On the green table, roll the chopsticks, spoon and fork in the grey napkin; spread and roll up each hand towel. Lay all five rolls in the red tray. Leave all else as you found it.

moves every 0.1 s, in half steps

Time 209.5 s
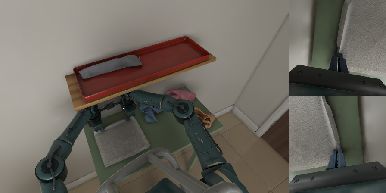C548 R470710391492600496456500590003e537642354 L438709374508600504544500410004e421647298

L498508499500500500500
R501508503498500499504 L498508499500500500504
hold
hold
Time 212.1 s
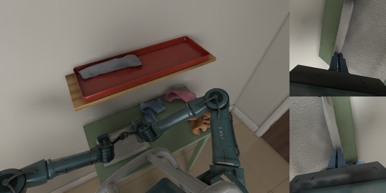C548 R480703372463574556467433567003e566626354 L448702355478574564533567433004e402631281

hold
R502504494500500500513 L503508495500500500512
R506508487500500500521 L506510487498500499520
R509504484491500496500 L507504483491500496500
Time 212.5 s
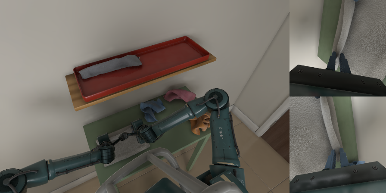C548 R480704371463574556467433567019e566627354 L448703354479575563533566433018e402632281

R507494486480500491522 L506492485481500489522
R505486489475500487500 L505486489475500487500
R505484489475500487500 L506484492475500487500
R504484491475500487500 L506484492475500487500
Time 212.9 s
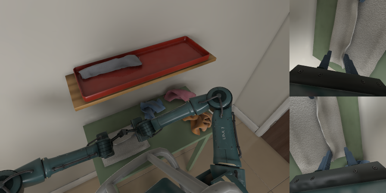C548 R482701368469585543462448577041e567623353 L449701351485585550538552423040e402629280

R503484492475500487540 L503484492475500487540
R499488502476500486540 L499488502475500487540
R496492509475500487536e483498500 L496492509476500489537
R494496513475500487500 L494496513476500489500
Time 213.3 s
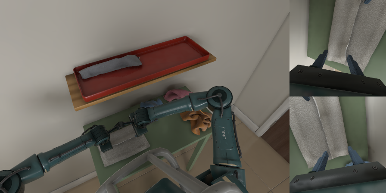C548 R482699368478594526458467585067e565621352 L450698351493594533541533415066e402628280

R494496513475500487500 L492496512475498487500
R495496511475500487500 L494496513476500486500
R497496512476500489500 L495496511477500487500
R495496507486500493500 L497498508486500493500e513502513
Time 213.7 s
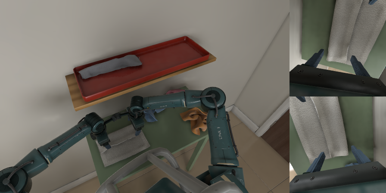C548 R480697371487599508456487589085e560624353 L448697353503599515544513411085e404632283

R499500502
L500498500
hold
hold
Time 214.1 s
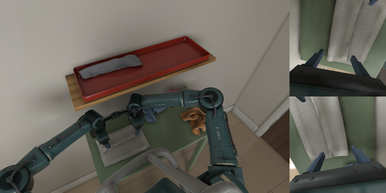C548 R480697371488599506456490589085e559625354 L448697354504599513544510411085e405631284

hold
R498514503496500499512 L498514503497500498512
R497528508491500496500 L495530507491500496500
R497538508489500495500 L494538508489500495500
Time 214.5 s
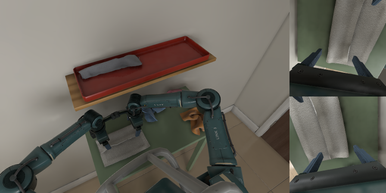C548 R480701372490599501456494590097e558627354 L447701355505599509544506410097e406633285

R497534508492500494500 L497534508491500496500
R498528503493500495500 L499528504492500497500
R499524502 L499524502
R499522502498500499500 L499524502498500499500
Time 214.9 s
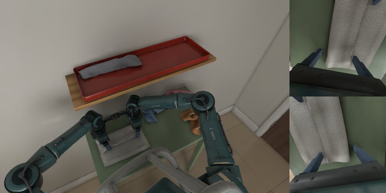C548 R479707373492600497456499590097e554632355 L447707356507600504544501410097e407638288

R499520502 L499520502
R499512502 L500514500
R500504500
L500500500
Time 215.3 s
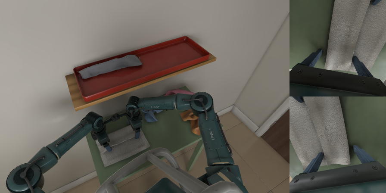C548 R479710373492600497456499590097e554633356 L447709356508600504544500410097e407640288

hold
R500500500500500500495 L499500502500500500495
R498500506 L497500505
R496500509 L496500509
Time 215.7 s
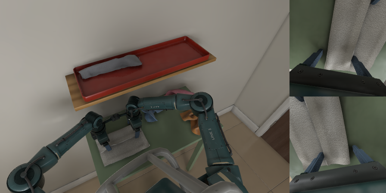C548 R479710374492600497456499590092e553633356 L447709356508600504544500410092e408640289

R495500511497500501495 L495500511500500500495
R495500511 L494500513
R494500513500500500495 L494500513500500500495
R494500513 L495500511
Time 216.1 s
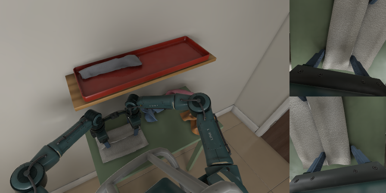C548 R478710376492600496456500590082e552635356 L446709359508600504544500410083e409641290

R494500513500500500495 L495500511500500500495
R495500511 L495500511
R497500505500500500495 L495500507500500500495
R499500502
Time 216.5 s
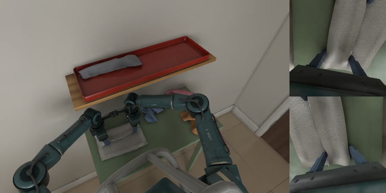C548 R477710378492600496456500590072e550635356 L445709361508600504544500410073e410641291

R500500500502500501495 L500500500500500500495
hold
R500500500500500500495 L500500500500500500495
hold
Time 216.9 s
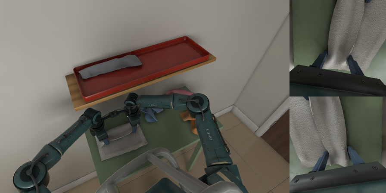C548 R477709378492600496456500590062e550635356 L445709361508600504544500410063e410642291

R500500500500500500495 L500500500500500500495
hold
R500500500500500500495 L500500500500500500495
hold
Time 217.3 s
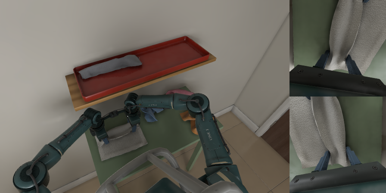C548 R477709378492600496456500590053e550635356 L445709361508600504544500410053e410642291

L500500500500500500497
R500500500500500500511 L500500500500500500510
R501500498 L501502498
R502500497500500500517 L502502497500500500524
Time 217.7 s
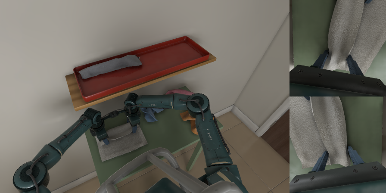C548 R477709377492600496456500590068e551635356 L445709361508600504544500410064e410642291

R503500495 L502500494
R505500493500500500513 L503500492500500500517e498488496
R505500493 L503500492e498488496
R503500495500500500513 L505500493500500500514e498496499
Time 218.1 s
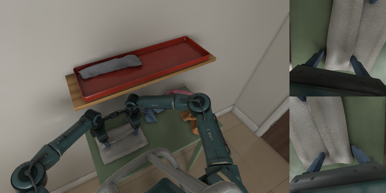C548 R478710376492600496456500590089e552635356 L445709359508600504544500410090e409640290

R502500494 L503500495
R502500494500500500514 L503500495500500500514
R505500493 L505500493
R505500493 L505500493
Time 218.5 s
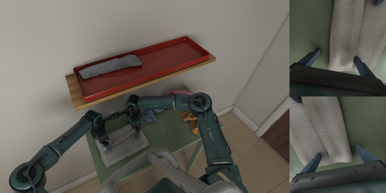C548 R478710375492600496456500590108e553634356 L446709358508600504544500410108e409640290

hold
hold
R498500499500500500494 L498500499500500500497
R499500502 L499498497
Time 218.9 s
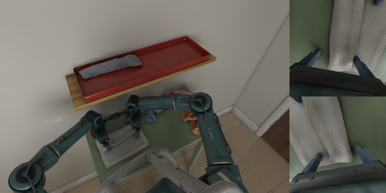C548 R478710374492600496456500590102e553634356 L446709357508600504544500410105e408640289

R498498503500500500487 L501496498500500500489
R495498507 L501496503
R494500508500500500488 L497498508500500500487
R496502509 L496500509
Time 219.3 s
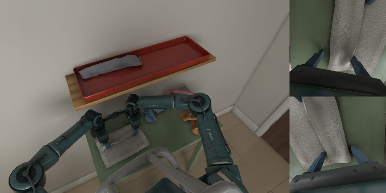C548 R477709376492600496456500590081e552634356 L446708358508600504544500410083e409640289

R497500512500500500488 L496500509500500500487
R495500511 L496500509
R495500511501500498488 L493500510500500500487
R496500509 L494500508
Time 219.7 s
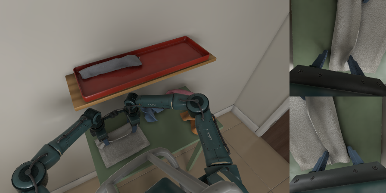C548 R477709378492600496456500590062e550635356 L445708360508600504544500410064e410640290

R495500511500500500488 L496500509500500500487
R495500511 L496500509
R495500511500500500490 L496500509500500500487
R494500508500500500490 L494500508
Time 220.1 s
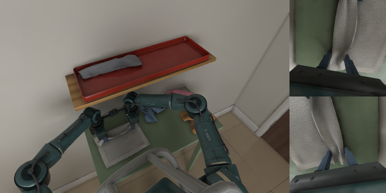C548 R476709380492600496456500590042e548636356 L444708362508600504544500410042e411641291

R494500508 L496500509
R497500505
hold
hold
hold
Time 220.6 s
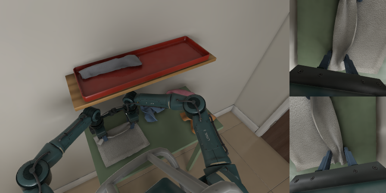C548 R475709381492600496456500590040e547637355 L444708363508600504544500410040e412641292

R501500498500500500510 L499500497500500500510
R503500495500500500520 L502500494500500500520
R506500492 L503500492
R506498492 L505498493
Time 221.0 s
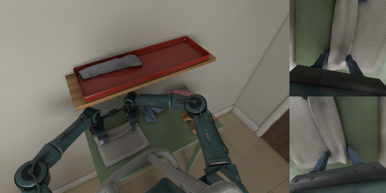C548 R476709380492600496456500590060e548636356 L444708362508600504544500410059e411641291

R501490496 L503492495
R499482502e498484496 L501484498
R499478502 L499480502
R499480502500500500493 L498482503500500500492
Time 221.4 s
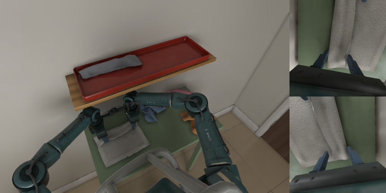C548 R476706380492600496456500590060e549634355 L444705362508600504544500410059e410640291

R497486505 L498488506
R496494509500500500489 L496494509500500500491
R496498509 L495498511
R497500508 L496498509
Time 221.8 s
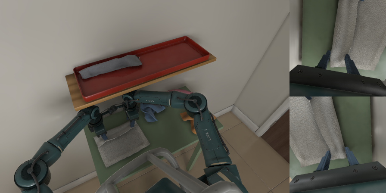C548 R475704382492600496456500590046e548633355 L443704364508600504544500410046e412640292

R497500505 L497498505
R499500502
hold
L500500500
R500500500498500499493 L500502500500500500493
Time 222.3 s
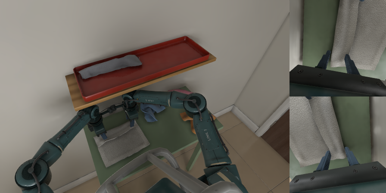C548 R475704382492600496456500590046e547634355 L443704364508600504544500410046e412640292

R501508503493500495500 L499508502494500498500
R499518504487500494500 L499516502487500494500
R497522505484500491500 L501520503484500491500
R497520505484500491493 L499520502484500491492
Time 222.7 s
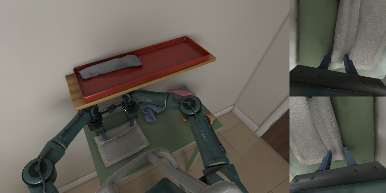C548 R474707383497599488456509589039e542638355 L443706364512599496544491411039e415643295

R495510504 L498510503
R497504505500500500492 L498502506498500499493
R497498508503500502500 L498498506502500501500
R498498511503500502492 L497500508503500502492
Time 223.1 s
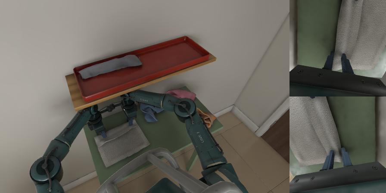C548 R474708384498599485456512589024e539640354 L442707365514599493544487411024e418645297

R496498509 L494500508503500502500e505490503
R495498507502500501500 L494498508503500502500e503492499
Le502496501
R499500502
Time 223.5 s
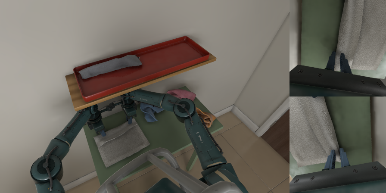C548 R473708385497599486456511589016e538640354 L442707367512599495544490411016e419644297

hold
hold
R502500497502500501510 L502500497500500500510
R504498491502500501520 L505498493502500501520
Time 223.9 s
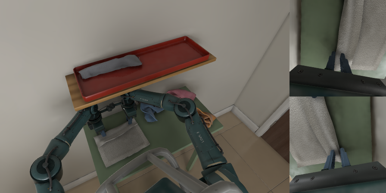C548 R473708385497599487456510589023e539640354 L442707366512599495544490411021e418644297

R505496489502500501500 L506498492
R506498492503500502500 L504500491502500501500
R502504497 L502504494502500501500
R501508498503500499500 L501508498503500499500
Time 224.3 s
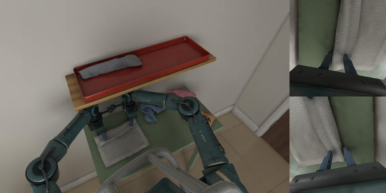C548 R474708384496599489456508589036e542639355 L443708365511599496544492411036e416643295

R500512500 L500512500503500499500
R500512500502500501494 L500512500502500501494
R498508503 L499506502
R498504506500500500490 L497504505500500500493
